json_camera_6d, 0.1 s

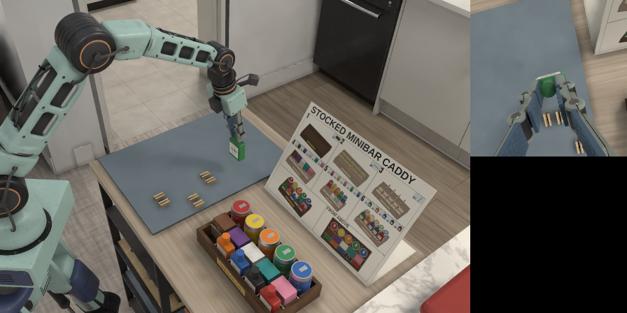R 5 -70 1363, 17 62 77, 61 54 -58, 19. Base. Camera 1909, 2 -74 -67
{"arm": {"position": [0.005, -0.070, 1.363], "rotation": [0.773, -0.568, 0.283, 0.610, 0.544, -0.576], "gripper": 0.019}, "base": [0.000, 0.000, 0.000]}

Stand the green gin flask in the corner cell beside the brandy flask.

{"arm": {"position": [-0.007, -0.043, 1.316], "rotation": [0.778, -0.559, 0.289, 0.606, 0.545, -0.579], "gripper": 0.009}, "base": [0.000, 0.000, 0.000]}
